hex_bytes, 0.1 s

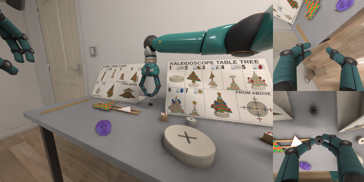R 67 109 460, -1 100 1, 90 1 -43, 17, tips 0 -17 145, 12 17 146, -12 16 147. L -300 -24 239, -9 84 54, 30 54 -79, 40, tips 0 29 146, 12 -28 147, -12 -28 146. Base. Camera 206, 0 21 98, 100 0 0

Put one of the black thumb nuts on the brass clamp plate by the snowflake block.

7B58A072A8007FE83AFBA800800800800800800800800800800800800800800800AD1800800800800800800800800800800800800
